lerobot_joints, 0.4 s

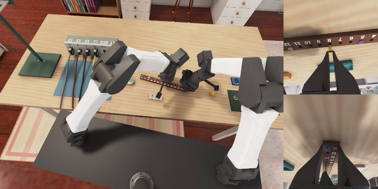R joints 16 39 100 30 62 -65, 454 -142 16, 4 50 -87, -99 10 2, 29. L joints 41 48 80 25 107 31, 471 -22 38, 52 -6 -85, 11 99 0, 8. Camera 15 14 726, 44 10 -89, 22 -97 0
{"right_j1.pos": 15.9, "right_j2.pos": 39.4, "right_j3.pos": 99.7, "right_j4.pos": 29.7, "right_j5.pos": 62.2, "right_j6.pos": -65.1, "right_grip.pos": 39, "left_j1.pos": 41.3, "left_j2.pos": 48.1, "left_j3.pos": 80.0, "left_j4.pos": 25.4, "left_j5.pos": 107.4, "left_j6.pos": 30.7, "left_grip.pos": 10}

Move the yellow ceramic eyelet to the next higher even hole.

{"right_j1.pos": 15.9, "right_j2.pos": 39.4, "right_j3.pos": 99.7, "right_j4.pos": 29.7, "right_j5.pos": 62.2, "right_j6.pos": -65.1, "right_grip.pos": 25, "left_j1.pos": 41.3, "left_j2.pos": 48.7, "left_j3.pos": 80.8, "left_j4.pos": 23.7, "left_j5.pos": 107.5, "left_j6.pos": 30.7, "left_grip.pos": 0}
